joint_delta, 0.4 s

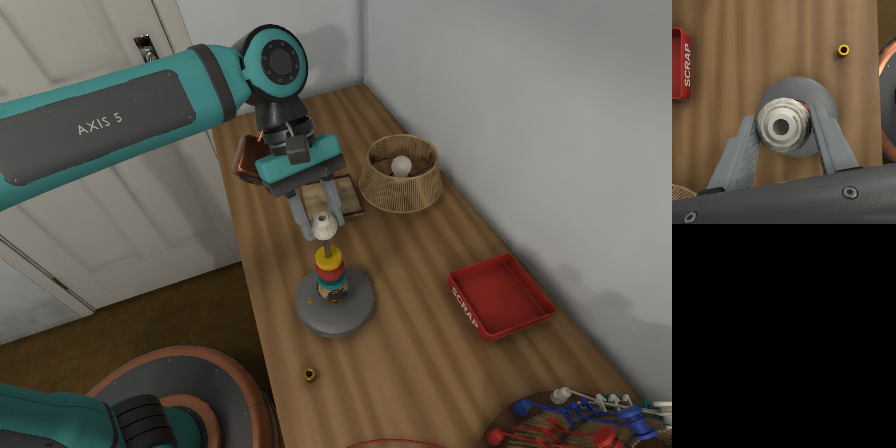R joints -32 -11 105 -27 90 -80, 509 162 1041, 19 -42 -89, -92 -40 -1, 41. Camera 518 -183 1441, 2 65 -76, 99 -12 -7

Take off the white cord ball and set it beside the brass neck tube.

R537480469495530444495
